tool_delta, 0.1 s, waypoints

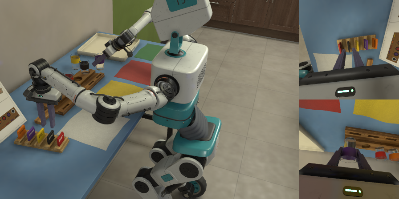R -258 856 1671, -66 71 25, -36 0 -93, 54. L -381 848 1079, 0 100 1, -98 0 21, 28. Base. Camera 961, 2 55 83, 100 -4 0

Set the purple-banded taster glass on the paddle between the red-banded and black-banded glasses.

R496585504500500499490 L500500500500500500500 B500500500
